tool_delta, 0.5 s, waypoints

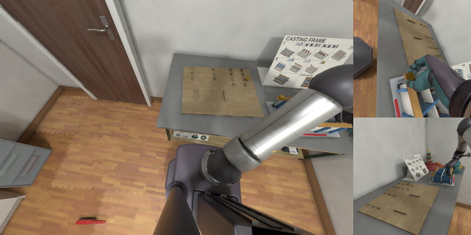R 608 554 246, 0 100 0, -73 0 68, 20, tips 15 29 125, 24 63 125, 6 64 125, -9 40 60, -21 41 54. Base. Camera 673, 0 90 44, 100 0 0

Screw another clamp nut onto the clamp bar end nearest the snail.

R501500500500500644485t501513497i499493498m500495498r500501497l500500497
